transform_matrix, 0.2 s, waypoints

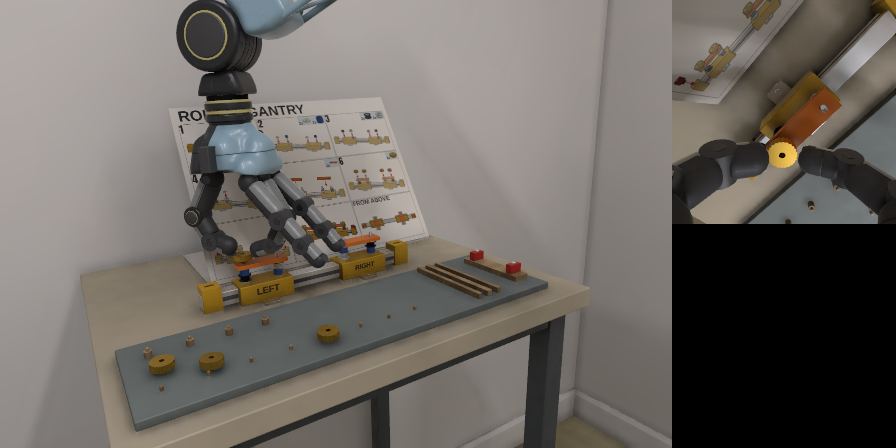R 861 -341 70, -1 0 -100, -98 19 1, 22, tips 0 -24 158, 30 124 157, 0 21 160, -30 123 158. Camera 618 261 272, 18 -95 -26, -98 -17 -5
matrix: -0.187 -0.982 -0.008 0.861 -0.982 0.187 0.002 -0.341 -0.001 0.008 -1.000 0.070; gripper: 0.022; thumb: 0.000 -0.024 0.158; index: 0.030 0.124 0.157; middle: 0.000 0.021 0.160; ring: -0.030 0.123 0.158

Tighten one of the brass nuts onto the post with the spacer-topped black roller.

matrix: -0.188 -0.982 -0.008 0.862 -0.982 0.188 0.003 -0.340 -0.001 0.009 -1.000 0.070; index: 0.030 0.125 0.157; ring: -0.030 0.125 0.157
